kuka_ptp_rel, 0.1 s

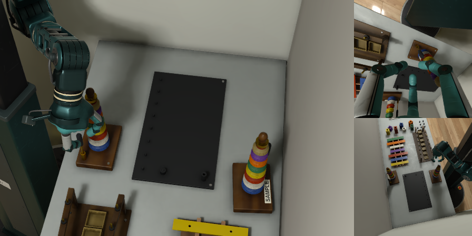R joints 120 -2 119 -22 -95 -139, -84 -241 189, 17 4 -98, 96 22 17, 29, tips 0 -23 152, 20 11 152, -20 11 152. Torso joints 831. Base. Camera -667 -820 1332, 52 28 -81, 49 -87 1

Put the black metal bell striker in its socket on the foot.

PTP_REL {A1 0.33, A2 1.53, A3 -0.79, A4 0.10, A5 -0.54, A6 -0.53}
GRIP(29.2)
